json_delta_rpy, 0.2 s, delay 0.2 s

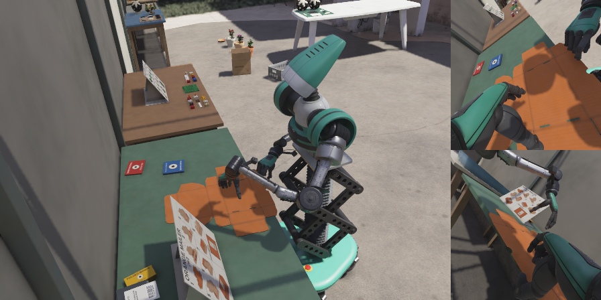R 258 -45 22, 39 31 -87, 67 56 49, 30, tips 16 16 107, 16 79 112, 6 44 74, -10 40 66, -21 39 59. L 458 92 112, -6 9 -99, -19 98 10, 96, tips 15 12 123, 21 -106 124, 4 -106 125, -12 -107 122, -28 -104 102. Base. Camera 722 1332 1122, -16 -83 -53, -97 24 -8

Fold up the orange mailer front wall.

{"right": {"grip": 0.27, "thumb": {"thumb_x": -0.1, "thumb_y": -0.4, "thumb_z": -0.1}, "index": {"index_x": -0.2, "index_y": 3.6, "index_z": 2.3}, "middle": {"middle_x": 0.1, "middle_y": 0.0, "middle_z": -2.3}, "ring": {"ring_x": 0.0, "ring_y": 0.0, "ring_z": 1.0}, "little": {"little_x": -0.5, "little_y": 0.0, "little_z": 0.7}}, "left": {"position": {"x": -3.5, "y": -4.6, "z": -34.4}, "rotation": {"roll": -0.6, "pitch": -0.8, "yaw": -2.0}}}
